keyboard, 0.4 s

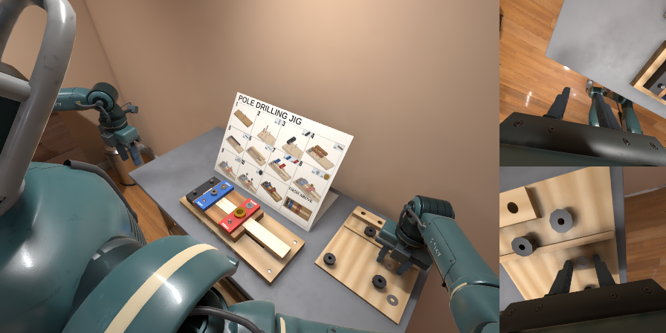R 347 598 295, 0 100 0, 73 0 -68, 38. L -390 475 587, -1 100 0, 88 0 -47, 47. Base. Camera 618, -2 66 75, 100 2 0

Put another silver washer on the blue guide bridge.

R> x38
